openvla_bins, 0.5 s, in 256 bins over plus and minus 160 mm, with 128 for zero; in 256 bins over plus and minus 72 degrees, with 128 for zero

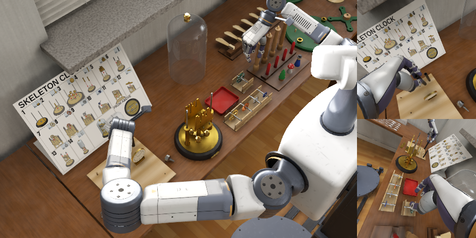R 299 -243 1549, 11 70 70, -87 41 -28, 18, tips 15 24 124, 15 70 125, 7 43 74, -10 40 66, -21 39 59. L -181 41 1394, 21 43 88, 61 64 -46, 6, tips 15 -36 124, 24 -56 126, 6 -57 125, -10 -43 56, -22 -42 51. Base. Camera 1322, -2 -59 -81

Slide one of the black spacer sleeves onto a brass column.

128 128 128 128 128 128 48 128 128 128 128 128 128 128 128 128 128 128 128 128 128 128 192 80 76 129 140 148 0 128 128 128 128 128 128 128 128 128 128 128 128 128 128 128 128 128 128
